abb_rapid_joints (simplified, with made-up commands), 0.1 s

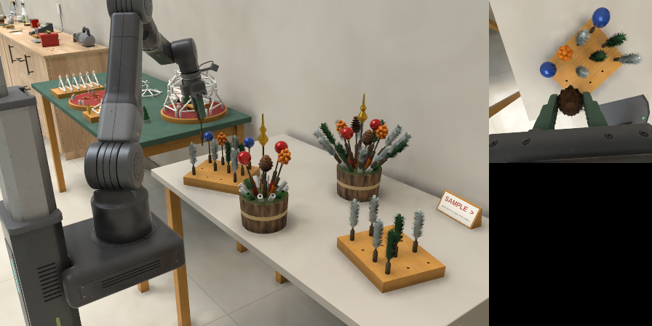R joints -49 41 73 -10 64 62, 511 364 247, 15 -6 -99, -16 -99 4, 36. Torso joints 467. Base. Camera -312 -1103 756, 52 76 -39, 82 -57 -3
MoveAbsJ [-48.7,40.5,72.8,-10.0,63.6,61.6], v10, fine, tool0;
g_MoveTo 36.4;
Set_torso [466.6];
Set_base [0.0,0.0,0.0];

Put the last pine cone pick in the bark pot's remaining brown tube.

MoveAbsJ [-47.4,37.0,70.6,-10.2,71.1,60.7], v400, fine, tool0;
g_MoveTo 34.1;
Set_base [-0.1,0.1,0.0];
